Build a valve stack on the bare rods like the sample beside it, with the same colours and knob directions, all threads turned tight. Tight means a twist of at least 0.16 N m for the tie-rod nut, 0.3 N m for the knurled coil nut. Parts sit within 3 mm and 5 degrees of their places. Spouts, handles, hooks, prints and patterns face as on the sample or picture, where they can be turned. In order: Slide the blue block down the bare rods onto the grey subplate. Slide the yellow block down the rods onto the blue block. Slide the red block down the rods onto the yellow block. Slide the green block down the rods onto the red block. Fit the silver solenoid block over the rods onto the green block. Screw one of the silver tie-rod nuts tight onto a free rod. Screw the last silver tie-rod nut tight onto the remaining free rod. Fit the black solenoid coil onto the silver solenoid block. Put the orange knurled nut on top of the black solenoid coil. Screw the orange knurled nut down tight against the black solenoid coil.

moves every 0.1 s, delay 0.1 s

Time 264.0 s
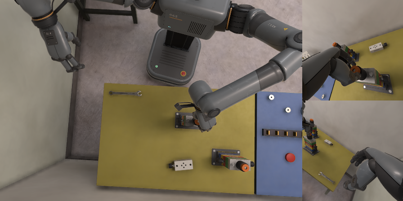C585 R440662301517598501507500400061t517508624i527585625m506586624r487540566e422686379 L554720245501600500451500587024t525473623i526430625m506435624r486457556e621653303

L499501499t498501500i500498500m500497500
Lt499503500i500497500m500496500
Lt495507500i501495500m500492500r500502504
Lt493507500i500497500m500491501r500501505
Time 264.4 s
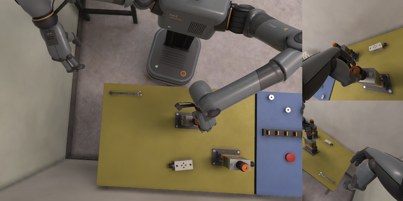C585 R440662301517598501507500400061t517508624i527585625m506586624r487540566e422686379 L554720244501600500452500588029t524475623i526428625m506432624r486457556e621653303

Lt494504500i500499500m500495500r500501505
R500500500 Lt497501500i500502500m500499500r500501506
Lm500502500
Lt499499500i500501500r500501504
